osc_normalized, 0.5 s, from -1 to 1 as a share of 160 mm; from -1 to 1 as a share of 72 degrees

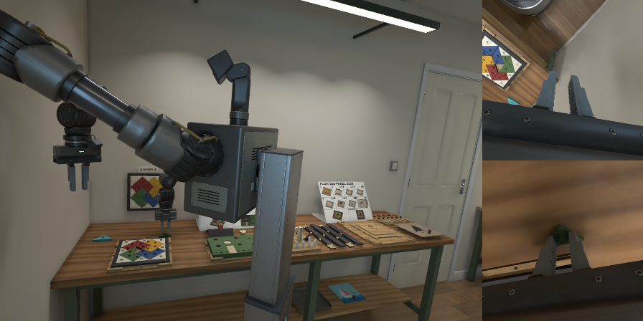R 558 -254 831, 0 0 -100, -75 -66 0, 19. L 420 300 1218, 0 0 -100, 29 96 0, 19. Base. Camera -300 767 1434, 39 -91 -14, -91 -41 8

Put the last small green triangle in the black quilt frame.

[-0.001, -0.003, -0.025, 0.000, 0.000, 0.000, 0.99, 0.000, 0.000, 0.000, 0.000, 0.000, 0.000, 0.65, 0.000, 0.000, 0.000]
